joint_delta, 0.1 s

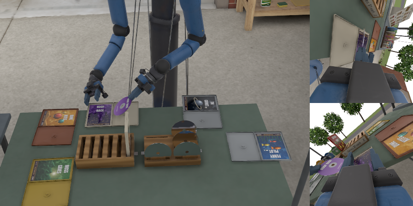R joints 3 -16 81 -54 39 74, 487 -120 64, 88 47 1, 43 -79 -44, 52. L joints -9 -27 121 29 -44 40, 420 83 106, 69 -46 -56, 31 -51 80, 0. Torso joints 703. Base. Camera 1715 928 1303, -68 -37 -63, -46 89 -2

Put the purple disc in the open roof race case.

R500502498501500499500 L504501499504498495500 B500500500
